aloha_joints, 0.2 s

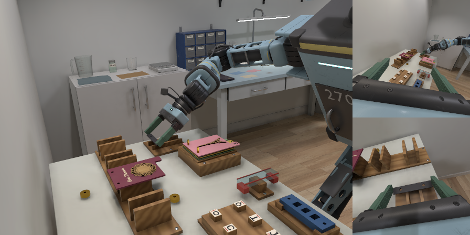R joints 98 71 -84 116 -155 48 70, 597 -358 47, 80 1 -60, 1 -100 0, 99. L joints 8 72 39 127 -41 45 -60, 433 292 285, 47 -87 -13, -88 -45 -17, 110. Torso joints 343. Base. Camera 890 516 451, -37 -86 -35, -91 42 -6
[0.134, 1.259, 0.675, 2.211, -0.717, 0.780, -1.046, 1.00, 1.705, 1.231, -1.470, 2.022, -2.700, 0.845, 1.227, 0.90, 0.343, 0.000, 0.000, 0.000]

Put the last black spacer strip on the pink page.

[0.134, 1.258, 0.674, 2.211, -0.717, 0.780, -1.047, 1.00, 1.801, 1.250, -1.479, 2.067, -2.599, 0.899, 1.176, 0.81, 0.343, 0.000, 0.000, 0.000]
